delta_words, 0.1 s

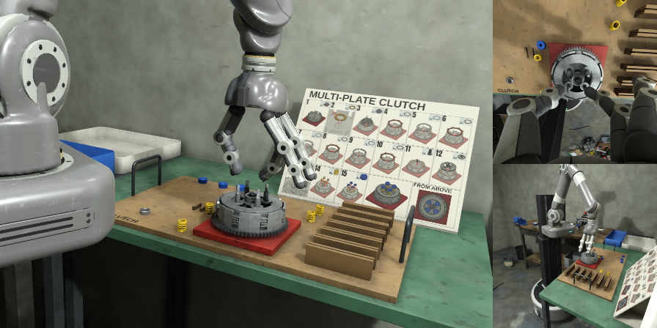R 24 216 807, 0 100 1, 91 0 -43, 35, tips 0 -30 176, 30 107 170, 0 28 178, -30 108 169. Camera 360, 2 25 97, 100 -7 0

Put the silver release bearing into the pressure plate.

R left 31 up 16 away 9 tipnear 1 ccw 10 open 1t500500500i500514490m500500500r500513490
